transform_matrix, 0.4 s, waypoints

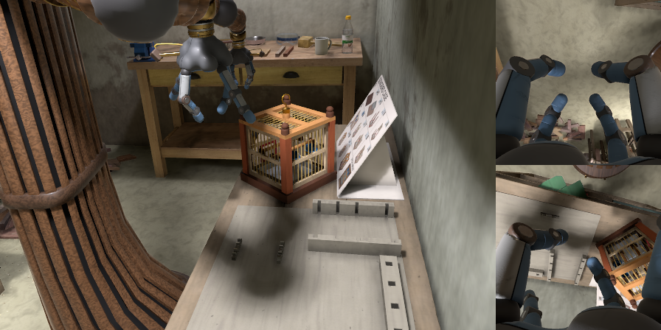R 400 -140 340, 0 0 -100, 64 77 0, 50, tips 0 -34 179, 144 0 160, 0 35 179, -137 0 165. L 367 940 107, -1 0 -100, 67 -74 -1, 60, tips 0 40 179, 40 0 179, 0 -40 178, -40 0 178. Camera 584 -1123 673, -9 89 -44, 100 7 -7
right matrix: -0.769 0.640 0.001 0.400 0.640 0.769 0.002 -0.140 0.000 0.003 -1.000 0.340; gripper: 0.050; thumb: 0.000 -0.034 0.179; index: 0.144 0.000 0.160; middle: 0.000 0.035 0.179; ring: -0.137 0.000 0.165
left matrix: 0.742 0.670 -0.007 0.367 0.670 -0.742 0.002 0.940 -0.004 -0.006 -1.000 0.107; gripper: 0.060; thumb: 0.000 0.040 0.179; index: 0.040 0.000 0.179; middle: 0.000 -0.040 0.178; ring: -0.040 0.000 0.178

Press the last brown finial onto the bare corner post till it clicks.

done
